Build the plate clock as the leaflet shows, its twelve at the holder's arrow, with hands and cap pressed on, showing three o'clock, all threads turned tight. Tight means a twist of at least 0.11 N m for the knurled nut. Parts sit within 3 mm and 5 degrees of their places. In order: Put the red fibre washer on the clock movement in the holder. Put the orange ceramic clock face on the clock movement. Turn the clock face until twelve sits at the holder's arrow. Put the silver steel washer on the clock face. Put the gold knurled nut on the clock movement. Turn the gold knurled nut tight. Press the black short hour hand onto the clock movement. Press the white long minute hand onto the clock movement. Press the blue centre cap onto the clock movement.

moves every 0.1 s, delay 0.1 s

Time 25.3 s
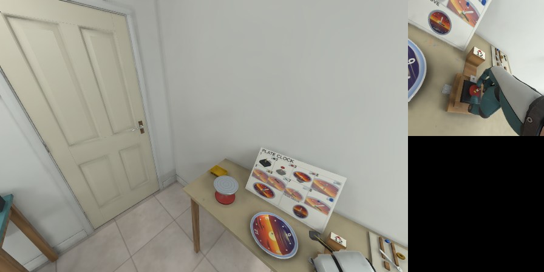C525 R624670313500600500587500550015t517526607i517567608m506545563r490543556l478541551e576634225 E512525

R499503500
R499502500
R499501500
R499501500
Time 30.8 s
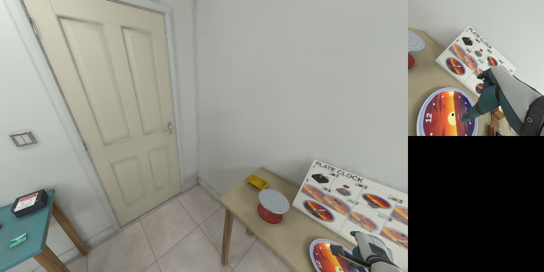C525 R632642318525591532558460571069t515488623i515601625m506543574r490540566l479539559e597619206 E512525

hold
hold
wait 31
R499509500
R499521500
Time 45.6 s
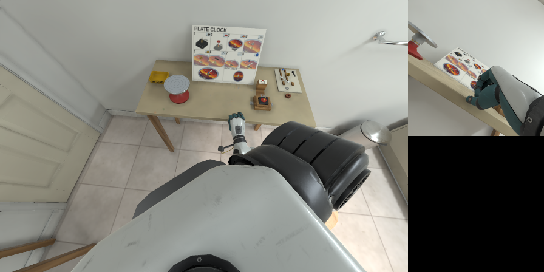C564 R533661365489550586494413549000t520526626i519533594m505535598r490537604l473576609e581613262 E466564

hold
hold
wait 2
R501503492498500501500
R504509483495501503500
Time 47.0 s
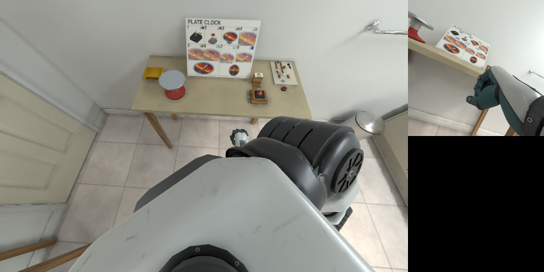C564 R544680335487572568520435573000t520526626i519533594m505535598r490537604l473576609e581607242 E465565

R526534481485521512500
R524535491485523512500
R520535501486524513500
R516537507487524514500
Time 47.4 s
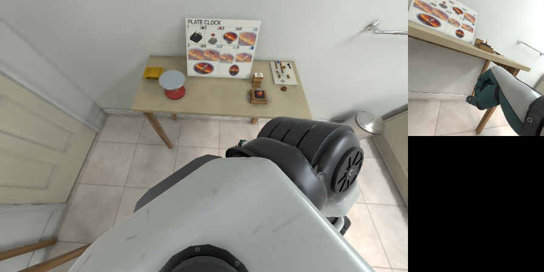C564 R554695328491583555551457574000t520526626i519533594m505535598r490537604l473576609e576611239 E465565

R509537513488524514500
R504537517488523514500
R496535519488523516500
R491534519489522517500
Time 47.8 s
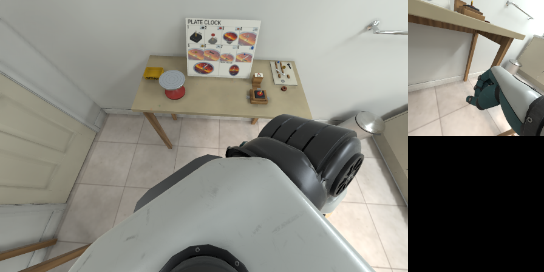C564 R558710333489589543579482558000t520526626i519533594m505535598r490537604l473576609e566619247 E465565

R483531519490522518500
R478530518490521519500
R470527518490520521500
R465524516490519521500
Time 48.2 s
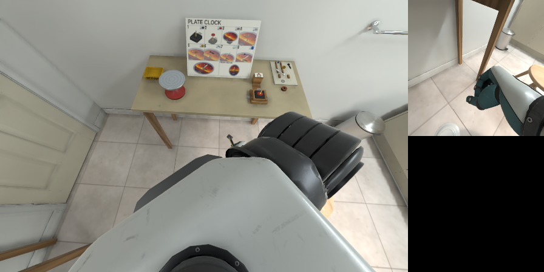C564 R551724340476590536594511533000t520526626i519533594m505535598r490537604l473576609e554625259 E465565

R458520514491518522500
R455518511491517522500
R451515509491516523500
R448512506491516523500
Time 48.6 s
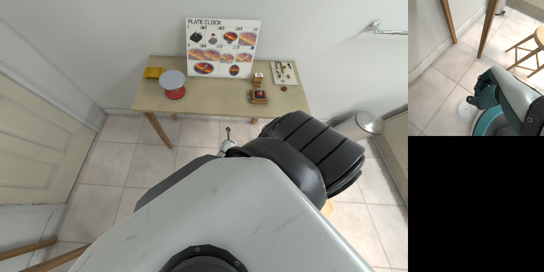C564 R534732345458584534590542507000t520526626i519533594m505535598r490537604l473576609e542628270 E465565

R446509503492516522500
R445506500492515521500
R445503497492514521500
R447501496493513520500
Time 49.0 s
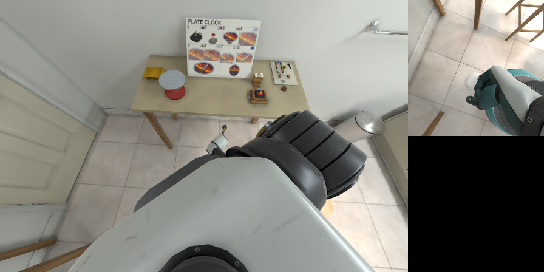C564 R512735346441572536572567483000t520526626i519533594m505535598r490537604l473576609e533628276 E465565

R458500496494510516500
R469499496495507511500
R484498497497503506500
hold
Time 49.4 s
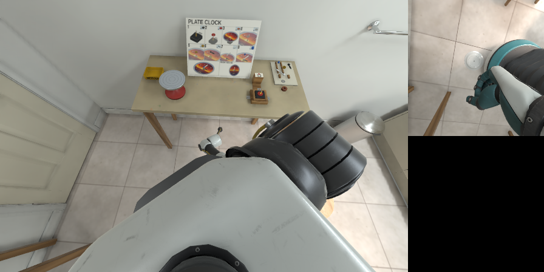C564 R496735345432562539554578470000t520526626i519533594m505535598r490537604l473576609e528628279 E465565

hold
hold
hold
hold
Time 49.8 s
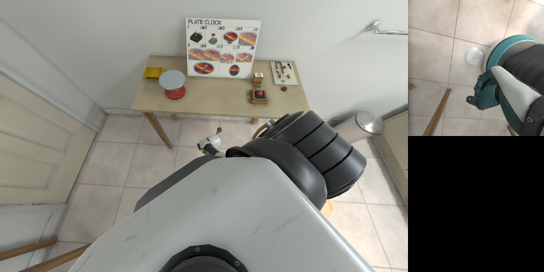C564 R496735345432562539554579469000t520526626i519533594m505535598r490537604l473576609e528628278 E465565

R500499499
R501499499
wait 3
Rt500502499i500500506m500505510r499509510l500508500
Rt499485499i501507511m499516516r498520513l502511499
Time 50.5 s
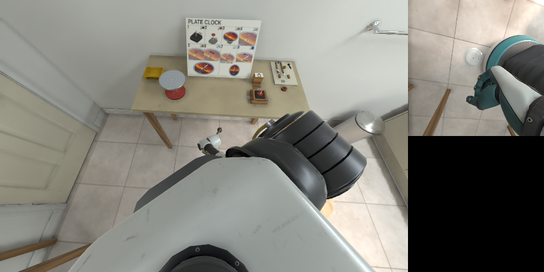C564 R496735344432562539554579469000t520526626i519533595m505536600r490538606l473578610e528628278 E465565

Rt496471499i501515515m499517516r499520513l499522494
Rt496466498i501517514m499520514r500523510l498522492
Rt496475498i500519513m500522511r500524507l496521491
Rt498486497i500521510m500523509r499525505l497513493
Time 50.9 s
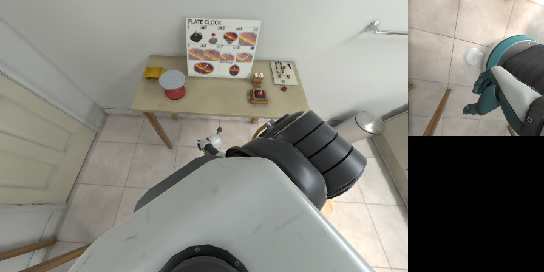C564 R496735344432562539554579469046t516494624i520550613m504559620r489566622l471604602e528628278 E465565

Ri500522508m500525507r499526502l498508495
Ri501524506m500526504r499526499
Ri501524504m500526502r499526496
Ri501524501m500527499r498526494
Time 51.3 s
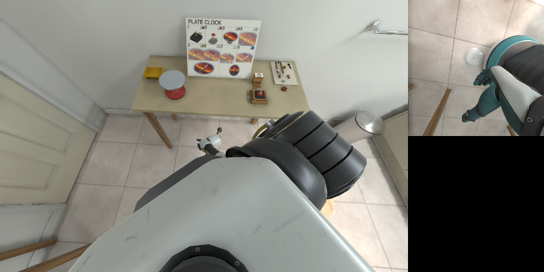C564 R496735344432562539554579469082t515488623i521579622m504591627r488599622l469611597e528628278 E465565

Ri501520500m500527496r499520494
Ri500515499m500523495r499514496
Ri500510500m500515496
R500501499i500508499e500502500
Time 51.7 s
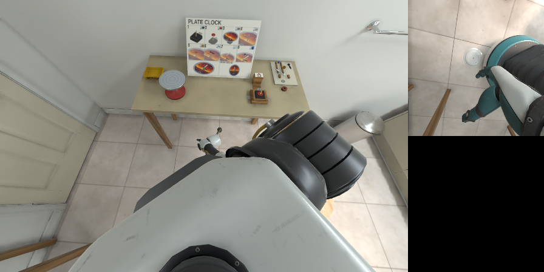C564 R496735344432562539554579469096t515488623i522601622m504621623r486621617l469612597e528628278 E465565

R500508499i500507499m500503499e500509500
R500517499i500508499e500518501
R500525500e499524502
R499526500i501506499e500526501
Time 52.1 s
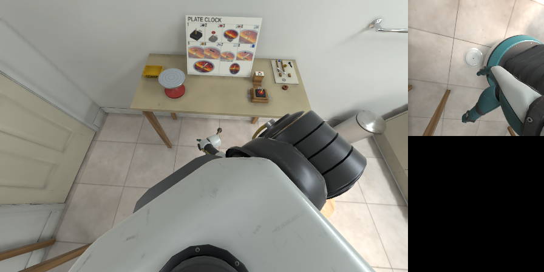C565 R497736344432562539554579469096t515488622i522611621m504623622r486621617l469612597e528627279 E465565

R499522501i501508497e502526498
R499514500i501508497e505523494
R499505500e504513495
hold
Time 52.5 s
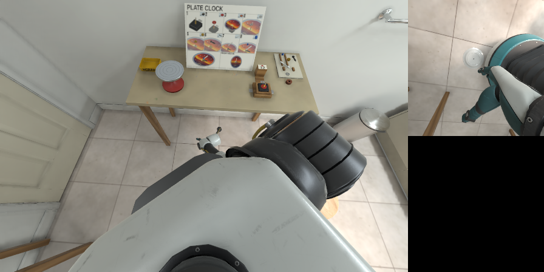C565 R497735342432562539554578469096t515488623i523619618m504624622r486621617l469612597e530628276 E465565

hold
hold
hold
hold
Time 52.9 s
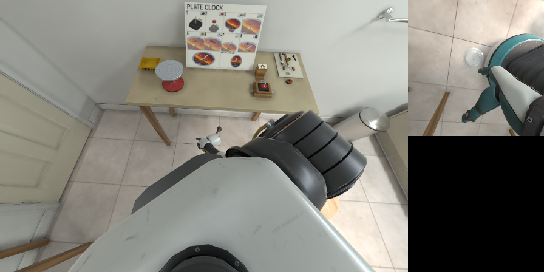C565 R497735343432562539554579469096t515488623i523619618m504624622r486621617l469612597e530628276 E465565

R500501500
R500504500e500505501
R500506500e501508500
hold
hold
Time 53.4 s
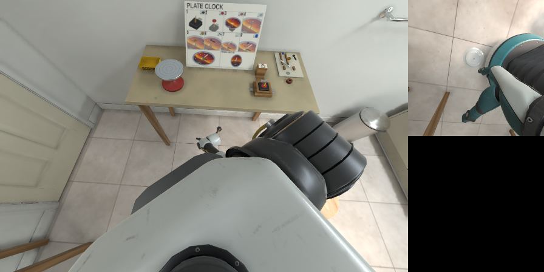C565 R498735343432562539554579469096t515488623i523619618m504624622r486621617l469612597e530628276 E465565

hold
hold
hold
R511500496500501499500
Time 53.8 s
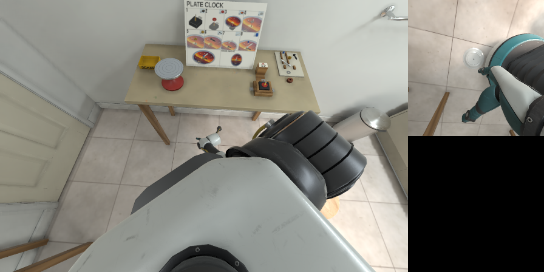C565 R498735343432562539554579469096t515488623i523619618m504624622r486621617l469612597e530628276 E465565

R524501491499501498500
R540503486498502497500
R546503485498502496500
R549504483498502496500
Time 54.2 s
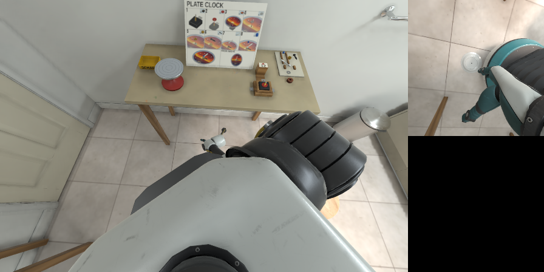C565 R511736338435565539556576466096t515488623i523618618m504624622r486621617l469612597e538628272 E465565

R546503484498501496500
R538502487498501497500
R527501491498501497500
R514500496
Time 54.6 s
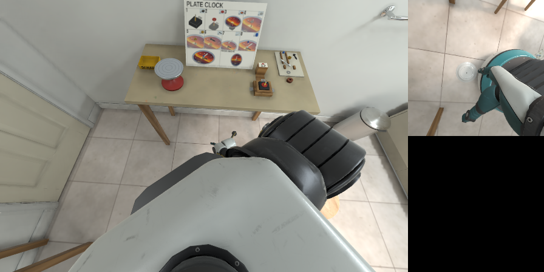C565 R526738333438569538558573464096t515488623i523618618m504624622r486621617l469612597e547627269 E465565

hold
hold
hold
R499500499
R500503499e500503500
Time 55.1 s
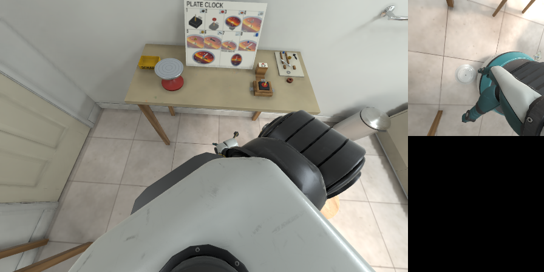C565 R528738333439569538559572463096t515488623i523618618m504624622r486621617l469612597e548627268 E465565

R500507499e501508500
R500511500e501513500
R499513500e501516500
R499517500e501519500
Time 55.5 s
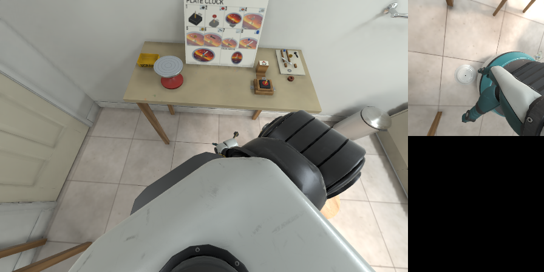C566 R528738332439569538559572463096t515488623i523618618m504624622r486621617l469612597e548627268 E465565

R500521499e501522500
R500525499e499524502
R500527500e497524505
R500525500e498523504
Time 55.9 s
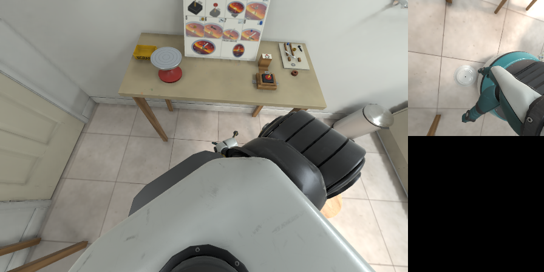C567 R530739330439569538559572463096t515488623i523618618m504624622r486621617l469612597e549627267 E465565

R499522499e499523502
R500519499e502522499
R500520499e501522500
R500521500e501522501
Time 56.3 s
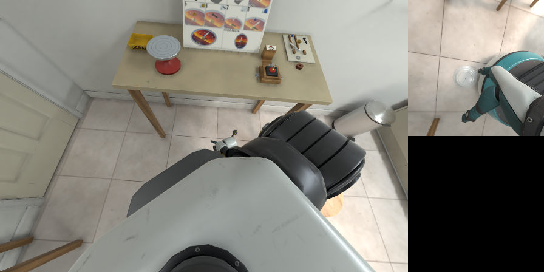C568 R532739327439570538559572463096t515488623i523618618m504624622r486621617l469612597e551626264 E465565

R500520500e501522500
R500521500e501523501
R500520499e502523500
R500520499e501523500
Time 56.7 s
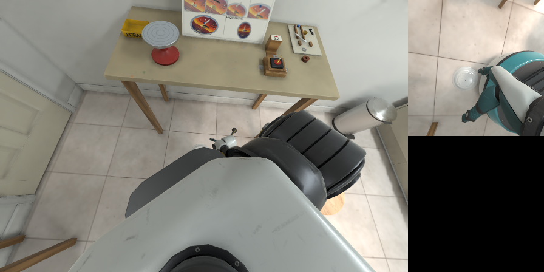C569 R535738323439570538559572463096t515488623i523618618m504624622r486621617l469612597e554626261 E465565

R500519499499500499500e502522500
R500522499e500523501
R500522500e501524501
R500524499e501524501
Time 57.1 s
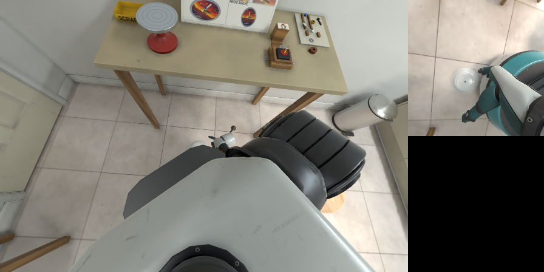C571 R538737319440570538559571462096t515488623i523618618m504624622r486621617l469612597e557625257 E465565

R500521499e502523500
R500520500e502522500
R500520500e503523499
R500522499e502524500
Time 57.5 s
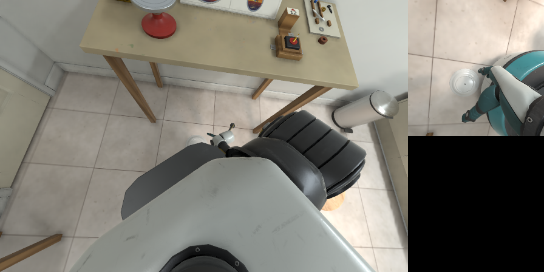C573 R541735314440570538559571462096t515488623i523618618m504624622r486621617l469612597e560623252 E465565

R500523499e501524500
R500522500e502523500
R500521500e502524500
R500522499e502524500
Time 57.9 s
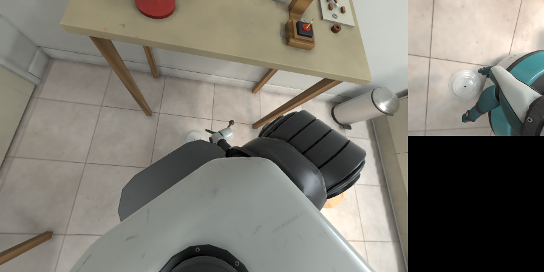C574 R545733309440570538559571461096t515488623i523618618m504624622r486621617l469612597e564621246 E465565

R500520500e503523499
R499520500e503523499
R500521500e502524500
R500522499e502524500
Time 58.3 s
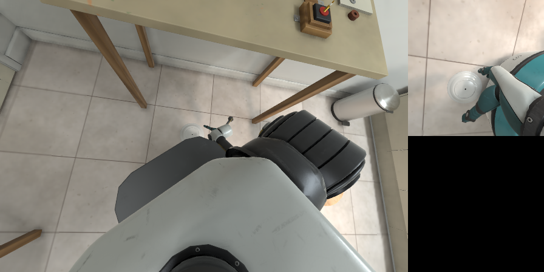C575 R549730303441571539559571461096t515488623i523618618m504624622r486621617l469612597e569619240 E465565

R499521501e503524500
R499521500e503524499
R499522500e503525500
R500521500e503524500
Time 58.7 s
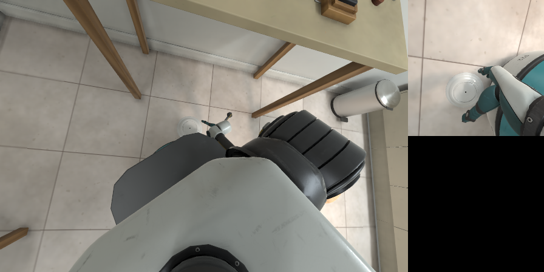C576 R553726297441570540558571460096t515488623i523618618m504624622r486621617l469612597e574615233 E465565

R500520501e503523500
R499517502501500501500e504522499
R499514501e506521498
R499511501e506517498
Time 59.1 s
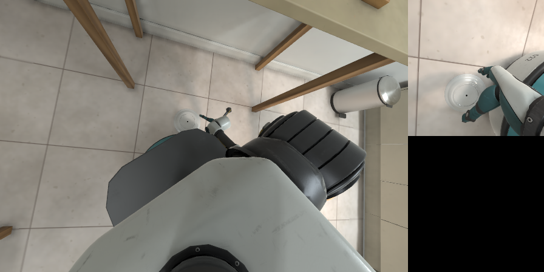C575 R558720290441570541557572460096t515488623i523618618m504624622r486621617l469612597e579610225 E465565

R499507501501500500500e503511499
R498502502
hold
hold
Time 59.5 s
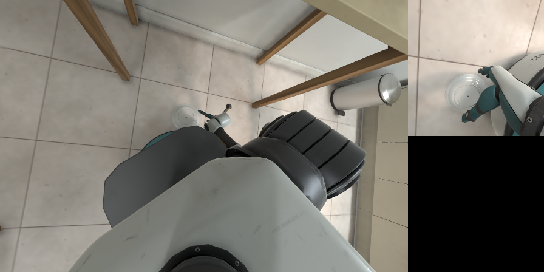C574 R559717289441569542556572460096t515488623i523618618m504624622r486621617l469612597e581608222 E465565

R501500499
hold
hold
Rt499491497i501511493m500513494r498510493l497505496
Rt500501501i502510493m500516492r497520484l496506494
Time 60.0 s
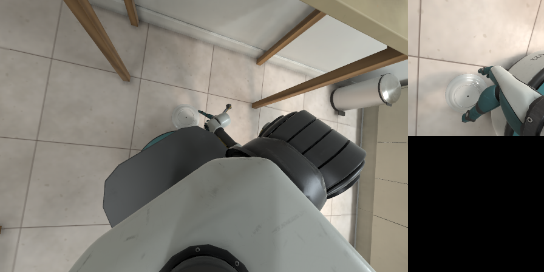C574 R559717289441569542557572460096t515487622i523620617m504626621r486623616l468613597e581608222 E465565

Rt503517502i502510493r497519485
Rt505532504i502511491
Rt505538502i502512488
Rt503528500
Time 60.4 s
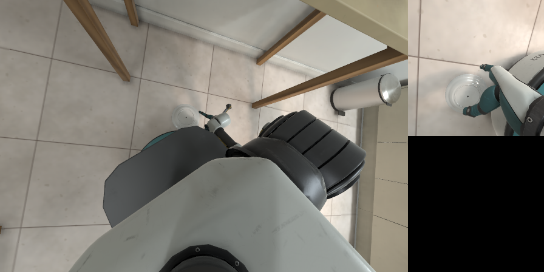C574 R559717289442569542557572460096t519512625i525636606m504639614r483642601l466615594e581608222 E465565

hold
Ri500504495
hold
hold
B500501504
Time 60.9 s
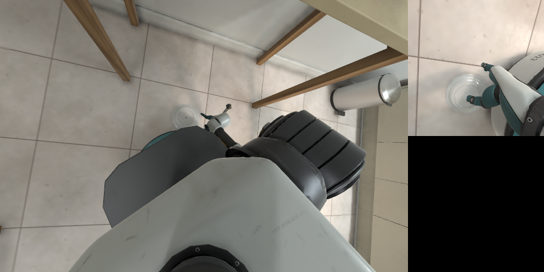C574 R559717289442569542557572460096t520528625i526638603m504639614r483642601l466615594e581608222 E465565

B499503517
B497505535
B495508552
B494510563
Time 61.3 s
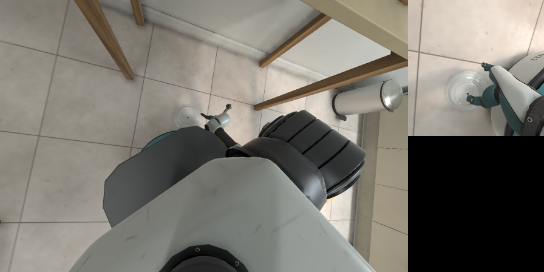C574 R559717289441569542557572460096t520528625i525638603m504639614r483642601l466615594e580608222 E465565

B493511568
B493510566
B494509560
B496507547
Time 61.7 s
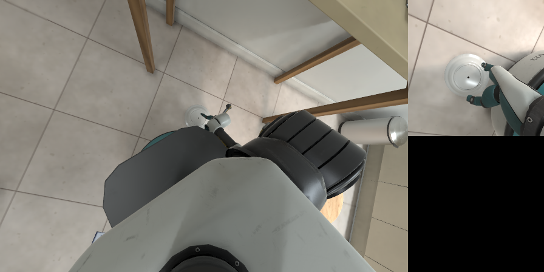C574 R559717289442569542557572460096t520528625i525638603m504639614r483642601l466616594e580608223 E465565

B497504530
hold
hold
hold
